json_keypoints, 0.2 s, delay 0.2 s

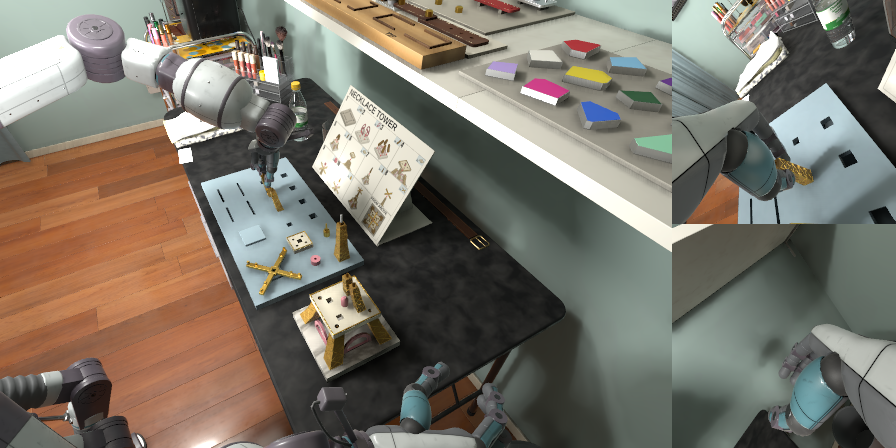R 648 -641 996, 90 31 -30, 32 -95 0, 45, tips 21 26 153, 30 91 154, 6 91 154. L 796 167 807, -16 -4 -99, -8 -100 5, 0, tips 22 -43 153, 25 -72 155, 9 -54 83. Base. Camera 372 -719 1540, 44 57 -70, 78 -63 -2
{"right": {"points": [540.1, -677.7, 1032.8, 638.0, -610.3, 996.2, 658.8, -671.7, 996.3], "thumb": [21.4, 25.8, 153.2], "index": [29.7, 90.8, 154.4], "middle": [5.9, 91.1, 154.4]}, "left": {"points": [815.1, 171.3, 925.8, 794.8, 157.0, 807.9, 796.4, 176.9, 807.0], "thumb": [21.7, -42.9, 152.8], "index": [25.0, -72.2, 154.7], "middle": [8.9, -54.1, 82.9]}, "base": [0.0, 0.0, 0.000]}

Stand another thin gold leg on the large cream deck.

{"right": {"points": [540.1, -677.7, 1032.8, 638.0, -610.4, 996.2, 658.7, -671.6, 996.3], "thumb": [21.5, 25.5, 153.3], "index": [29.7, 90.9, 154.2], "middle": [5.9, 90.7, 154.4]}, "left": {"points": [815.0, 171.3, 935.1, 794.8, 157.0, 817.3, 796.3, 176.9, 816.3], "thumb": [23.7, -61.0, 146.8], "index": [27.3, -54.8, 148.3], "middle": [8.9, -55.1, 78.8]}, "base": [-0.1, -0.1, 0.000]}
